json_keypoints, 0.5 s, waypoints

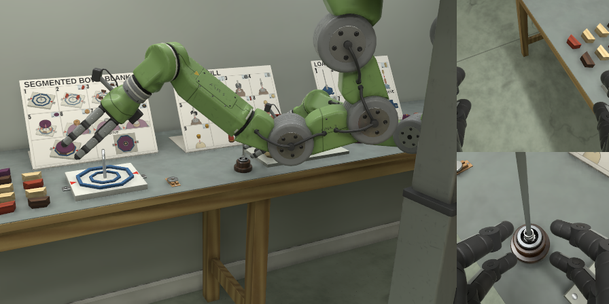R 583 41 67, 58 50 -64, 66 -75 0, 35, tips 18 -26 147, 18 25 147, -18 25 147, -18 -25 147. L 406 636 255, 43 61 -67, 82 -58 0, 126, tips 18 74 147, 18 -74 147, -18 -74 147, -18 74 147. Base. Camera -634 949 603, 78 -52 -34, -55 -83 2
{"right": {"points": [513.6, -19.4, 144.4, 564.9, 61.4, 66.9, 600.8, 20.2, 67.0], "thumb": [18.4, -25.7, 146.9], "index": [18.4, 25.0, 146.8], "middle": [-18.4, 25.1, 146.7], "ring": [-18.4, -24.9, 146.6]}, "left": {"points": [355.1, 562.8, 335.3, 466.0, 594.0, 254.9, 346.5, 678.0, 255.3], "thumb": [18.4, 73.9, 146.6], "index": [18.4, -74.0, 146.6], "middle": [-18.4, -74.0, 146.6], "ring": [-18.4, 74.0, 146.6]}, "base": [0.0, 0.0, 0.000]}

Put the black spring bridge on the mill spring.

{"right": {"points": [485.6, -128.5, 144.8, 572.0, -83.5, 67.7, 581.2, -147.2, 67.6], "thumb": [18.4, -29.5, 146.8], "index": [18.4, 29.6, 146.7], "middle": [-18.4, 29.3, 146.6], "ring": [-18.4, -29.1, 146.4]}, "left": {"points": [355.2, 562.7, 335.2, 466.1, 593.8, 254.8, 346.6, 677.9, 255.2], "thumb": [18.4, 74.0, 146.6], "index": [18.4, -74.1, 146.5], "middle": [-18.4, -74.1, 146.5], "ring": [-18.4, 74.1, 146.5]}}
